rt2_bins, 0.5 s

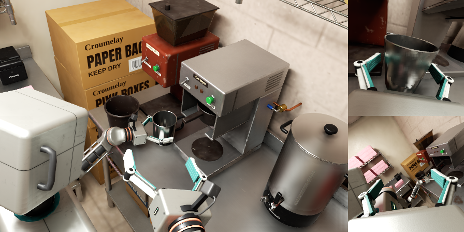R 297 -118 558, 35 93 -7, 85 -35 -38, 144. L 691 352 65, 96 -25 -10, -25 -97 0, 144. Camera 17 -486 1092, 49 57 -66, 80 -60 6

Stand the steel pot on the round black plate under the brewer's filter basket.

0 128 128 128 128 128 128 0 128 128 128 128 128 128 70
